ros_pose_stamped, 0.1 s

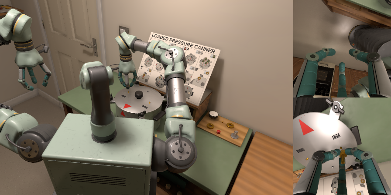R 543 17 202, 0 -5 -100, 100 9 -1, 15, tips 0 -13 146, 15 8 146, -14 8 146. L 302 353 329, 0 0 -100, 24 -97 0, 41, tips 0 29 146, 25 -14 146, -25 -14 146. Base. Camera -371 -131 771, 82 4 -57, 8 -100 4
right_pose: {position: {x: 0.5430, y: 0.0172, z: 0.2017}, orientation: {x: 0.676, y: 0.737, z: -0.019, w: 0.016}}
right_gripper: {position: 0.0150}
right_thumb: {thumb_x: 0.0000, thumb_y: -0.0132, thumb_z: 0.1461}
right_index: {index_x: 0.0150, index_y: 0.0083, index_z: 0.1455}
right_middle: {middle_x: -0.0139, middle_y: 0.0082, middle_z: 0.1455}
left_pose: {position: {x: 0.3015, y: 0.3528, z: 0.3285}, orientation: {x: -0.993, y: -0.120, z: -0.002, w: 0.001}}
left_gripper: {position: 0.0415}
left_thumb: {thumb_x: 0.0000, thumb_y: 0.0289, thumb_z: 0.1465}
left_index: {index_x: 0.0250, index_y: -0.0140, index_z: 0.1461}
left_middle: {middle_x: -0.0247, middle_y: -0.0144, middle_z: 0.1465}
base: {forward: 0.0000, left: 0.0000, turn_left: 0.000}

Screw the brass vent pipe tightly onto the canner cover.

right_pose: {position: {x: 0.5416, y: 0.0164, z: 0.1974}, orientation: {x: 0.676, y: 0.736, z: -0.019, w: 0.016}}
right_gripper: {position: 0.0001}
right_thumb: {thumb_x: 0.0000, thumb_y: -0.0016, thumb_z: 0.1404}
right_index: {index_x: 0.0014, index_y: -0.0010, index_z: 0.1375}
right_middle: {middle_x: 0.0014, middle_y: 0.0007, middle_z: 0.1368}
left_pose: {position: {x: 0.3016, y: 0.3530, z: 0.3285}, orientation: {x: -0.993, y: -0.120, z: -0.002, w: 0.001}}
left_gripper: {position: 0.0419}
left_thumb: {thumb_x: 0.0000, thumb_y: 0.0287, thumb_z: 0.1464}
left_index: {index_x: 0.0247, index_y: -0.0147, index_z: 0.1459}
left_middle: {middle_x: -0.0247, middle_y: -0.0145, middle_z: 0.1464}
